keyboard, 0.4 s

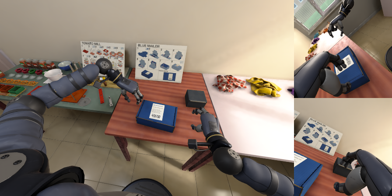R 234 460 289, -9 79 60, 24 -57 79, 50, tips 15 14 125, 24 79 125, 6 80 125, -10 40 66, -21 39 60. L -74 438 391, 13 99 -4, -95 14 28, 40, tips 15 -20 124, 24 -74 125, 7 -74 125, -10 -41 66, -22 -39 60. Base. Camera 615, 0 73 69, 100 0 0

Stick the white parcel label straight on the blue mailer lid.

esc
